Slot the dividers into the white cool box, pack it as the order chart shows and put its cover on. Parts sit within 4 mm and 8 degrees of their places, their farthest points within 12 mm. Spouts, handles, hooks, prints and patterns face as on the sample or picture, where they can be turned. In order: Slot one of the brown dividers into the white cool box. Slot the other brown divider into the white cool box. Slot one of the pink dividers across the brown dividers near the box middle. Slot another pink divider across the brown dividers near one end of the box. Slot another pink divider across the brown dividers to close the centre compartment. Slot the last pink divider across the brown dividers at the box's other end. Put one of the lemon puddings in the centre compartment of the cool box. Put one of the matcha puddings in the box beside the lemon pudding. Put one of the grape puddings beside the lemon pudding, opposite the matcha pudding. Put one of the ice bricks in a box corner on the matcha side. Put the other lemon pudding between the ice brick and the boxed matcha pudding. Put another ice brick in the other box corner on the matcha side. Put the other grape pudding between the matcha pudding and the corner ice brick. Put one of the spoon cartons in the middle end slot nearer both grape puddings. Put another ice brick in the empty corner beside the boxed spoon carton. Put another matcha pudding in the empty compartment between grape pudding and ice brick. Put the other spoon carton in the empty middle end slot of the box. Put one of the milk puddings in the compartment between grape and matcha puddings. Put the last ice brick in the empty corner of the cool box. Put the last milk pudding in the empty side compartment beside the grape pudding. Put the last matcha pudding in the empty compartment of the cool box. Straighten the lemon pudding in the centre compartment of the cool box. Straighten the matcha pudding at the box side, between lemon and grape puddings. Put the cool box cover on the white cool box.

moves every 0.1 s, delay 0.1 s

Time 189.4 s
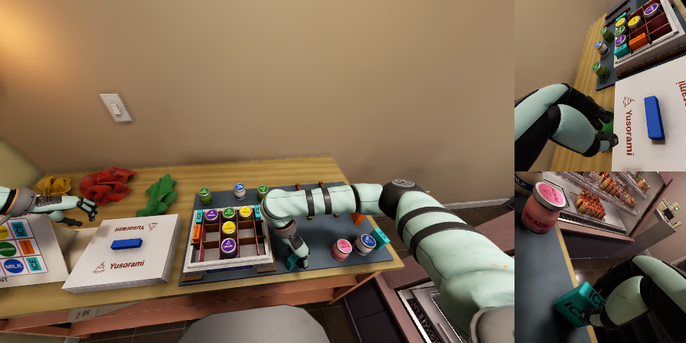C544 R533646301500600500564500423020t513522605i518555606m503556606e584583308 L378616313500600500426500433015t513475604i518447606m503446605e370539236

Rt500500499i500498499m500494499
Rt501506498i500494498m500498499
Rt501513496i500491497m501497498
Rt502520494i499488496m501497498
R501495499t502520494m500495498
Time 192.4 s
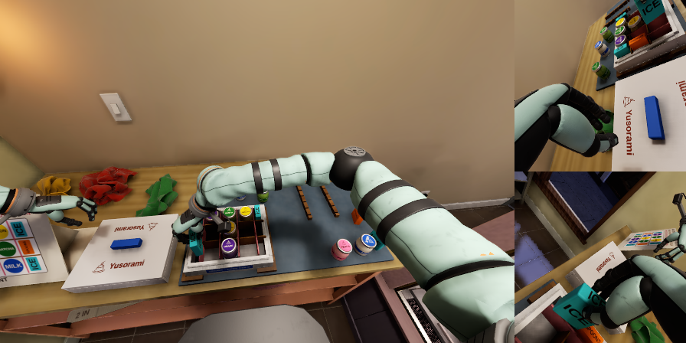C544 R456620303500600499403500477015t512524605i518551606m503552606e550566316 L378615313500600500426500433015t513475604i518447606m503446605e370539235

R498512499501504501500
R501505499
hold
hold
hold
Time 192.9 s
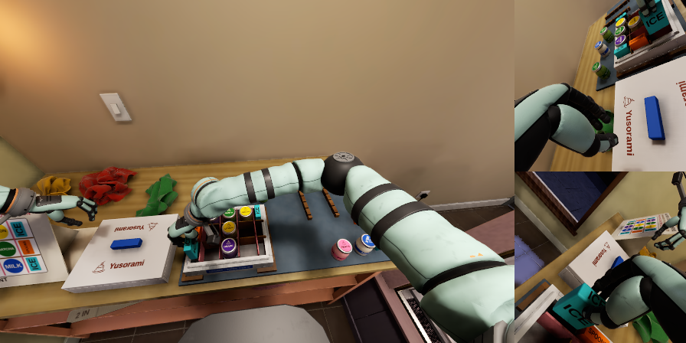C544 R453626302499600500401500487015t512524605i518551606m503552606e548569315 L378615313500600500426500433015t513475604i518447606m503446605e370539235

R501500501499503501500
R501502502498505502500
R501503501498504501500
R501503500t503518494i499487494
R501506499
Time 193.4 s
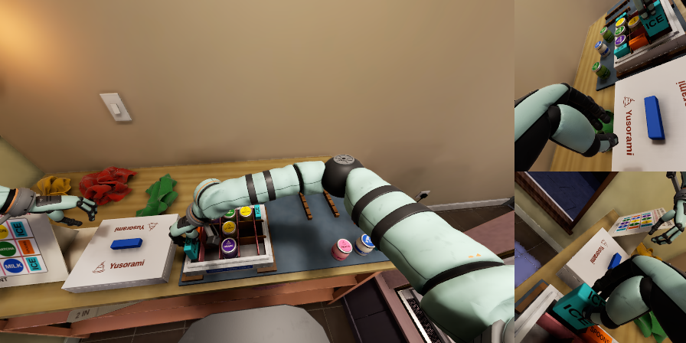C544 R453627303498600498400498492015t512524605i518551606m503552606e548571315 L378615313500600500426500433015t513475604i518447606m503446605e370539235

R501510499
R501513499
R502515499
R502516499
R501515498
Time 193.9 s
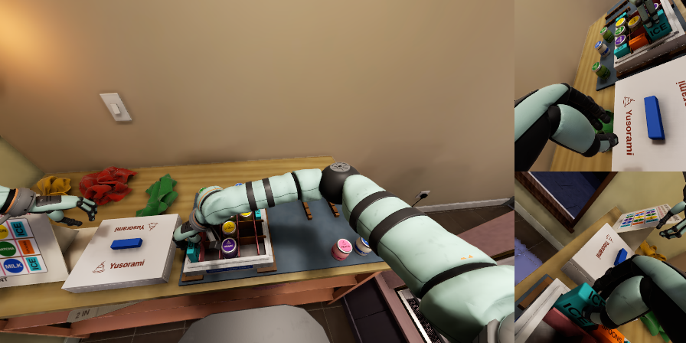C544 R453636303498600498400498492015t513524605i519551606m503552606e548576313 L378615313500600500426500433015t513475604i518447606m503446605e370539235

R501513499
R501510499
R501507498
R501505499
R501502500
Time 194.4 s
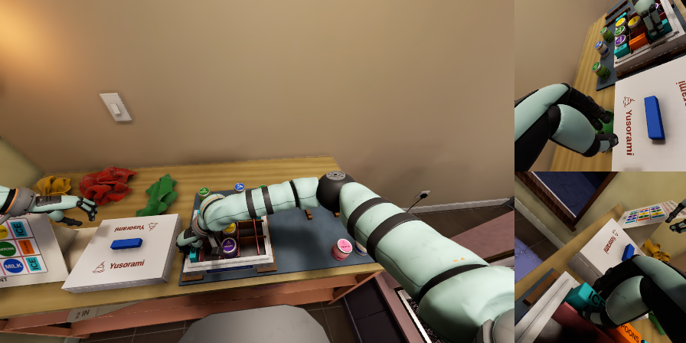C544 R453641303498600498400498492015t513524605i519551606m503552606e548580312 L378615313500600500426500433015t513475604i518447606m503446605e370539235

R501500499
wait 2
Rt501513496i499490497m501496498
R501498499t500505499i499497499m500499499
Rt500499500i500501500m500501500
Rt500499500i500501500m499501500
Rt500498500i500502500m500502500
R501496499t500498500i500502500m500503500
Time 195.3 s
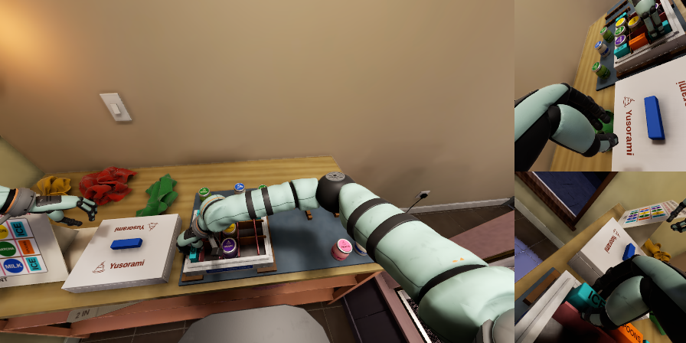C544 R452642303498600498400498492019t513522605i518553606m503554606e547580312 L378615313500600500426500433015t513475604i518447606m503446605e370539236

R501489499t500495500i500507500m500506500
R503483501501500500500t500490500i500511500m500511500
R511480510501501499500t500486500i500515500m500514500
R520480520501503499500t500486500i500515500m501514500
R527487529500504500500t500492500
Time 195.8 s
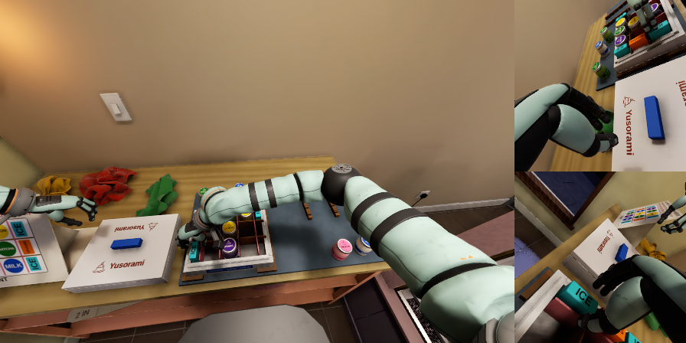C544 R456635307499600499400499493043t513511605i518567606m503567606e550576314 L379615313500600500426500433015t513475604i518447606m503446605e370539236

R532495535500504500500i499505499
R534498537500504500500
R533499537500505500500
R533499537501505499500
R533499537501505499500
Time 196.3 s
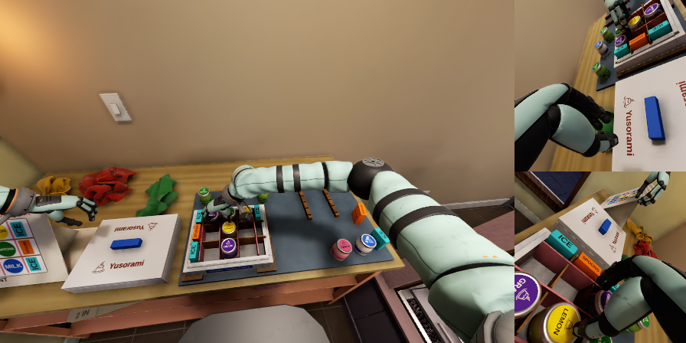C544 R472633327499600499400499502056t513505605i518574605m504573606e565573315 L378615313500600500426500433015t513475604i518447606m503446605e370539235

R533499537500505500500
R533498537500504500500
R534499537500504500500
R534499537501505500500
R533499536501505499500
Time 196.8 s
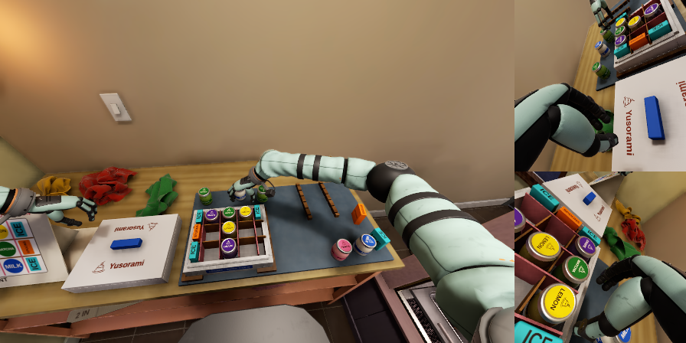C544 R490633348499600499401499510056t513505605i517574605m504573606e575574313 L378615313500600500426500433015t513475604i518447606m503446605e370539235

R532498536501505499500
R530498533500504500500
R527499529500504500500
R520499522
R513498514501502499500
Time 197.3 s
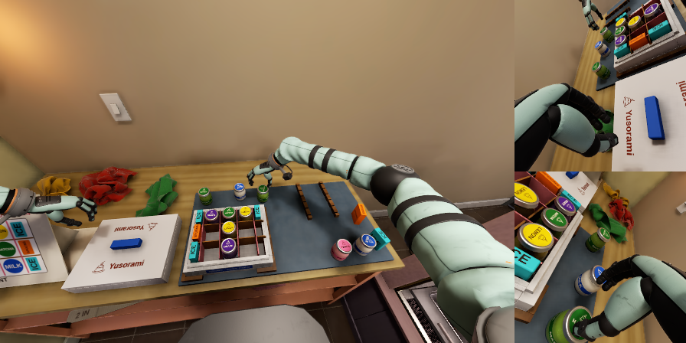C544 R506633367499600499402499518056t513505605i517574605m504573606e578575312 L378615313500600500426500433015t513475604i518447606m503446605e370539235

R507498506
hold
hold
R501504499
R501510499
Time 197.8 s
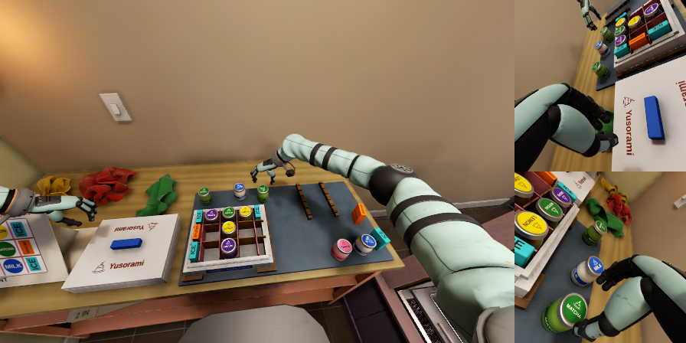C544 R508633369500600500402500519056t513505605i517574605m504573606e577575312 L378615313500600500426500433015t513475604i518447606m503446605e370539235

R500515499
R500518499
R501517499e493508498
R501513498e494506499
R501509498e495505499
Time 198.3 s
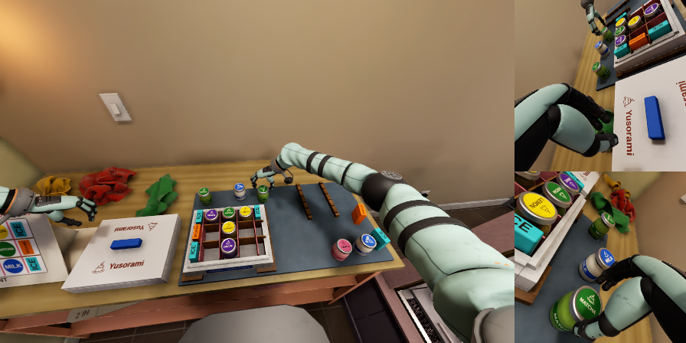C544 R508643369500600500402500519056t513505605i517574605m504573606e574580312 L378615313500600500426500433015t513475604i518447606m503446605e370539235

R501506499
R501503499
hold
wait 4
R502498499
hold
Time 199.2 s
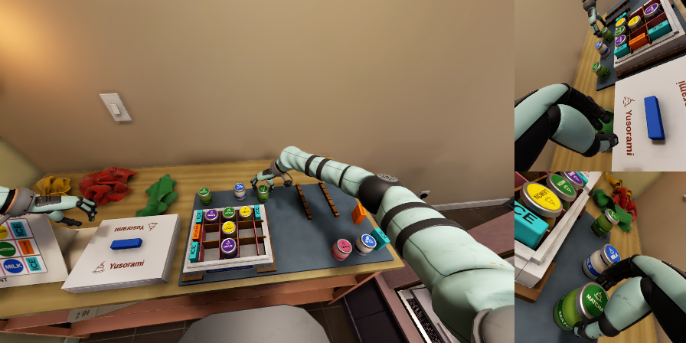C544 R508645369500600500402500519056t513505605i517574605m504573606e573582311 L378615313500600500426500433015t513475604i518447606m503446605e370539235

R501498499500500501500
hold
hold
Rt500504500i500494500m500495500
hold
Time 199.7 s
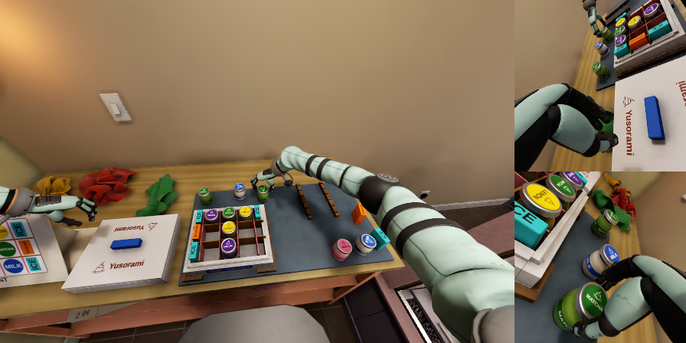C544 R508645370499600500402500519056t513505605i517574605m504573606e573582311 L378615313500600500426500433015t513475604i518447606m503446605e370539235

Rm500495500
Rt500503500i500495501m500495500
Rt500503500i500495501m500495500
Rt500504500i501500500m500497500
Ri500498499m500499499
Rt501513499i500493499m500497499
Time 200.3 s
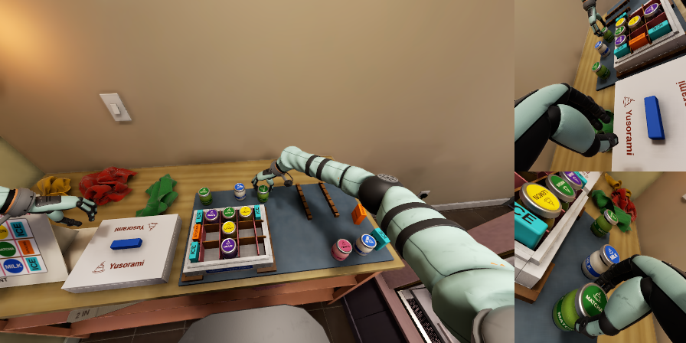C544 R508645370499600500402499519045t513509605i518567606m504566606e573582311 L378615313500600500426500433015t513475604i518447606m503446605e370539235

Rt501521497i499487498m500493498
Rt502521496i499486498m500492498
R501494498t502522495i499484497m500490498
R501487498
R500477498i500484497m500490498
R500466497500502500500
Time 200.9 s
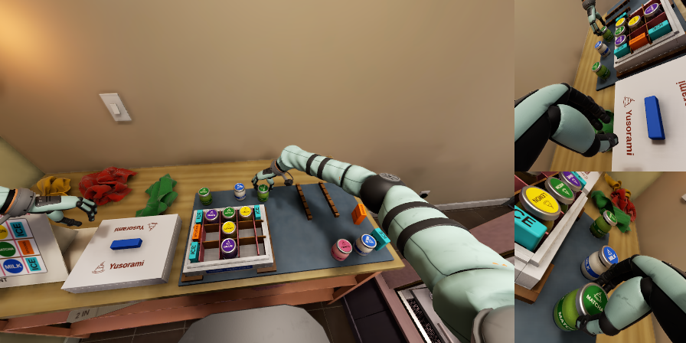C544 R508643369500600500402500519042t513511605i517566605m503566605e574581311 L378615313500600500426500433015t513475604i518447606m503446605e370539235

R496458492500505500500
R491455484500508500500
R485458476500512500500e515464502
R480465469500516500500
R477474463500520500500
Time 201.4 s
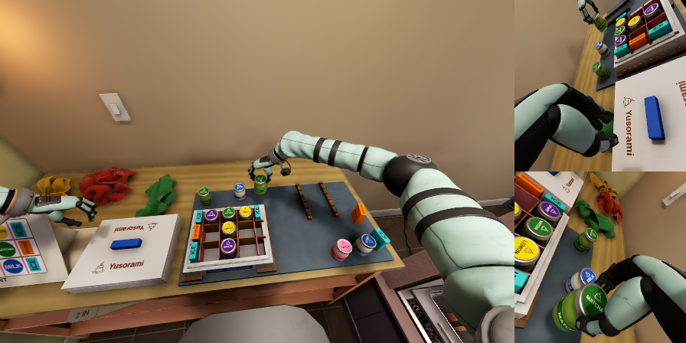C544 R503623363500600501405500532042t513511604i518565605m503565605e582566313 L378615313500600500426500433015t513475604i518447606m503446605e370539235

R474483459499522501500
R472489458499523501500
R472493458499523500500
R472495458499524501500t500523495
R472497458500524501500
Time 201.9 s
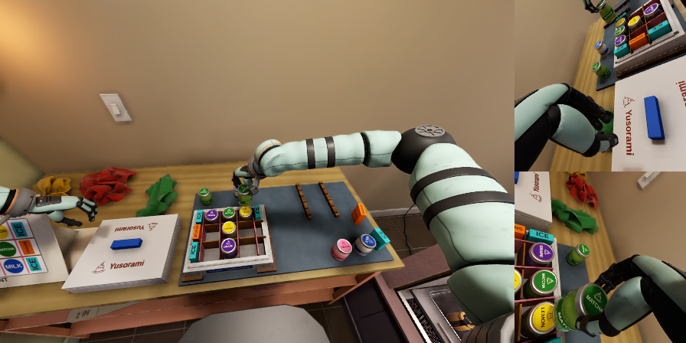C544 R487615339501600500428500570042t513511604i518565605m503565605e574553316 L378616313500600500426500433015t513475604i518447606m503446605e370539235

R472498458500524501500
R471498457500524501500
R471498457500524500500
R472499458499524500500
R476505462499522501500
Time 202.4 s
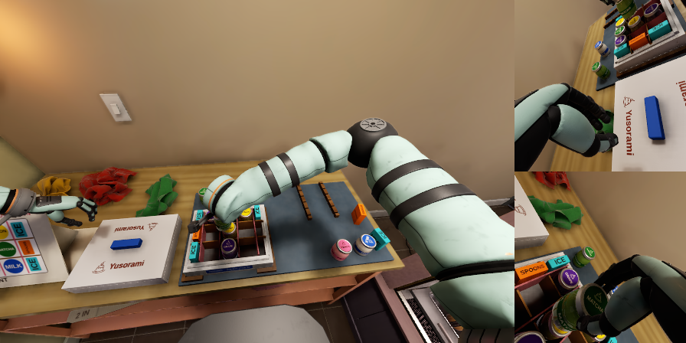C544 R473615319500600501462499593042t512511604i518565605m503565605e551550317 L378616313500600500426500433015t513475604i518447606m503446605e370539235

R481515470500517500500
R488519480500511500500
R496517490500505501500
R500511497500502501500
R502504499
